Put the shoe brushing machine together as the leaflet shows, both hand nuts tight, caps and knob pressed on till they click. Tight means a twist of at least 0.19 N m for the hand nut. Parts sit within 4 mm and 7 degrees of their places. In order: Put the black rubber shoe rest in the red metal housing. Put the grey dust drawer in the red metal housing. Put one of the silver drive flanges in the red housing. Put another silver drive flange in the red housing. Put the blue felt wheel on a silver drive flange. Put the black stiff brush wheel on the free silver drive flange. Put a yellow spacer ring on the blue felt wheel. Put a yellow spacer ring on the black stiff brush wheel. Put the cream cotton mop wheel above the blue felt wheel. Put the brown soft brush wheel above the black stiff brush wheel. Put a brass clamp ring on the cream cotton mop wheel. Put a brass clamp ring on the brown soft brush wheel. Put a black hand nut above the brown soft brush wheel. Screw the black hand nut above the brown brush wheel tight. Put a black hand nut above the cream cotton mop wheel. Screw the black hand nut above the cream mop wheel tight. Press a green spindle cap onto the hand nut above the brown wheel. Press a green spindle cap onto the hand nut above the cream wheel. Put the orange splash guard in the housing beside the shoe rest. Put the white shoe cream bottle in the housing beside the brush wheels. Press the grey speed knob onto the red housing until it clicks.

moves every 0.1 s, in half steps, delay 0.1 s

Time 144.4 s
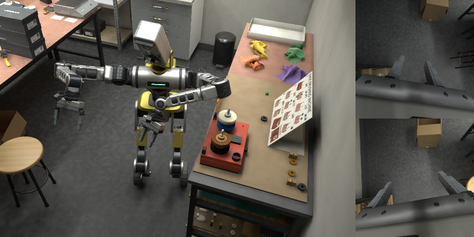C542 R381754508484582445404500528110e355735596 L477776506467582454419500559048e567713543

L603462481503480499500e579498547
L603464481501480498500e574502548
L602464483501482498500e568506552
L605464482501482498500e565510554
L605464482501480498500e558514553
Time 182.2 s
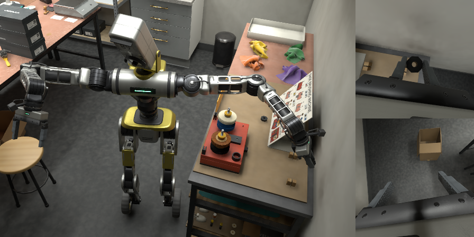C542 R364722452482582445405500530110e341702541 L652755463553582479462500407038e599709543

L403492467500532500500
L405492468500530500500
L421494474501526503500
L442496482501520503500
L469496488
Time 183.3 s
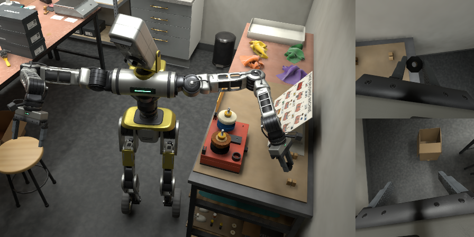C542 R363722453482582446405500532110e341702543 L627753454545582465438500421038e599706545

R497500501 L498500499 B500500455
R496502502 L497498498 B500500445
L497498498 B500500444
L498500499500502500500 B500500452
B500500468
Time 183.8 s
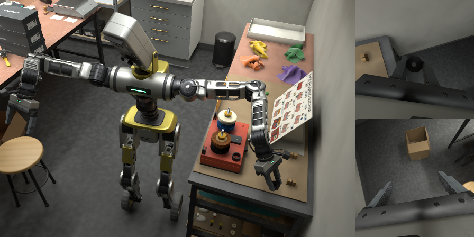C542 R345723476472582450413500549110e340703568 L604753426538582457425501434038e594706521

L503500502 B499500486
R502498497 L505500503 B495500498
B487500502
B477500501
B467500500
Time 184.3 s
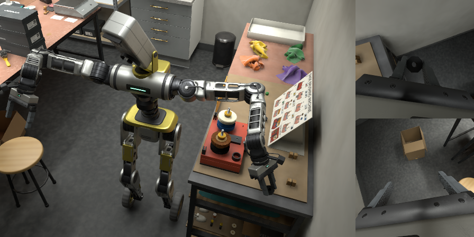C542 R344722481471582451414500551110e341702573 L602753426536582456423500436038e594706521

B459500499
B452500500
B446500500
B440500500
B436500500
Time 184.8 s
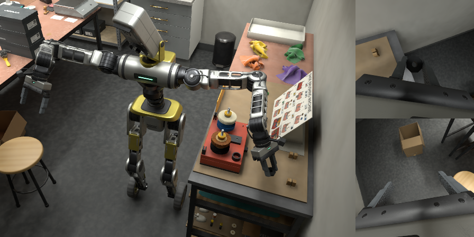C542 R352722509471582451414500551110e349702602 L610753454536582456423500437038e602706550

B433500500
R502500501 L500500500 B432500500
B432500499
B433500500
B436500500
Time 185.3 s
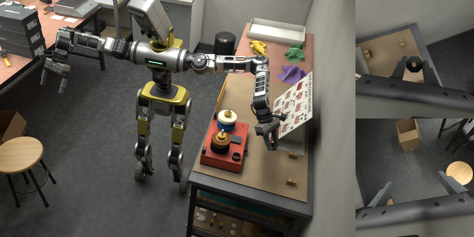C542 R362722546471582451414500551110e359702638 L620753490536582456423500437038e612706586

B440500500
B446500500
B452500500
B459500500
B467500500
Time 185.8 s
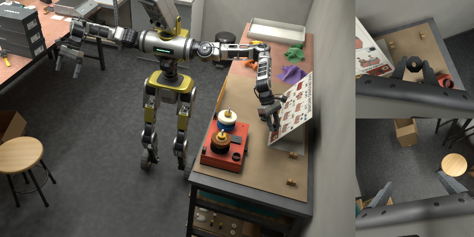C542 R370722574471582450414500551110e367702665 L628753518536582456423500437038e620706613

B477500500
B486500500
B495500498
B499500492
B501500484
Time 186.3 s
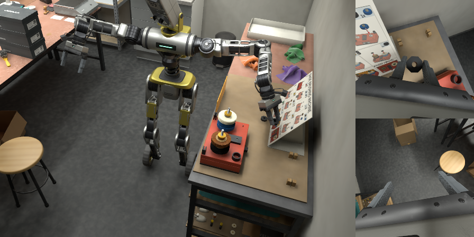C542 R371722581470582451414500552110e369702673 L629753523536582456422500437038e621706619

B500500483
hold
hold
hold
hold
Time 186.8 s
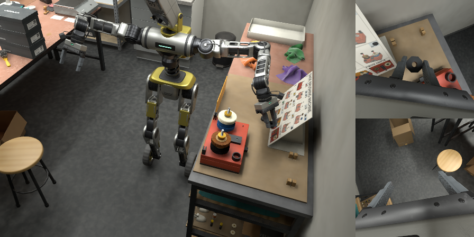C542 R369722585469582452416500554110e369702677 L624753519535582455420500440038e620706615

hold
L474498499500502500500
L447496500500504500500
L423494498500506500500
L409492498500506500500
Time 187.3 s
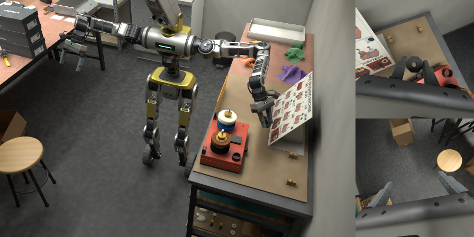C542 R369722585469582452416500554110e369702677 L617752519534582454419500441038e620706614

L403492499500506500500
L402492498500508500500
L400492497500508500500
L402492498500506500500
L402492498500506500500
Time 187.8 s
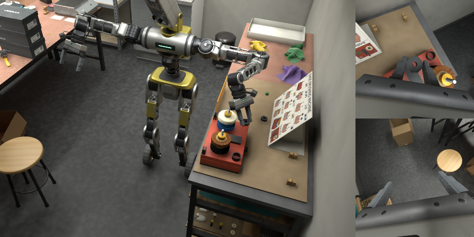C542 R369722585469582452416500554110e369702677 L587750519531582451415500447038e616717601

L402492498500508500500
L405492497500508500500
L409492498500506500500e454532439
L423494498500504500500e458522449
L444496500500504500500e467514463
